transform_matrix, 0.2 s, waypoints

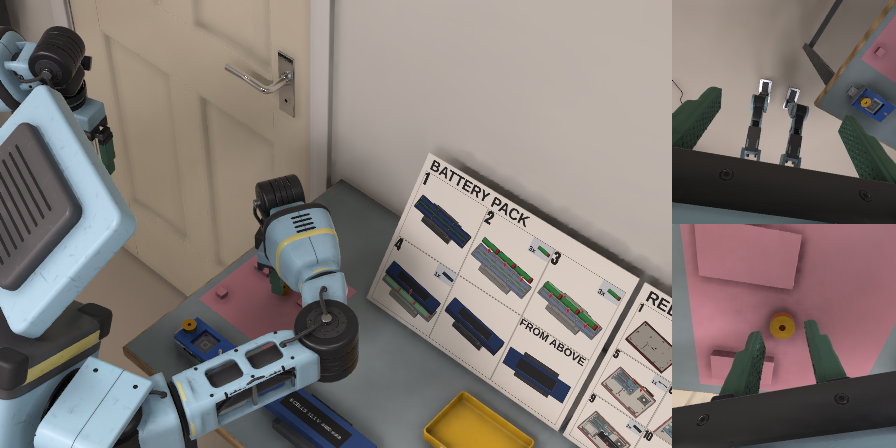R 575 -258 889, 0 0 -100, -100 -8 0, 38. L 466 60 1155, 0 0 -100, 0 -100 0, 110. Base. Camera -590 -871 2437, 63 27 -73, 42 -91 2
right matrix: 0.076 -0.997 -0.003 0.575 -0.997 -0.076 -0.001 -0.258 0.001 0.003 -1.000 0.889; gripper: 0.038
left matrix: 1.000 0.000 0.002 0.466 0.000 -1.000 0.000 0.060 0.002 0.000 -1.000 1.155; gripper: 0.110
base: 0.000 0.000 0.000

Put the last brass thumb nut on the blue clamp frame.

right matrix: 0.075 -0.997 -0.003 0.576 -0.997 -0.075 -0.002 -0.260 0.001 0.003 -1.000 0.873
base: -0.001 0.000 0.000
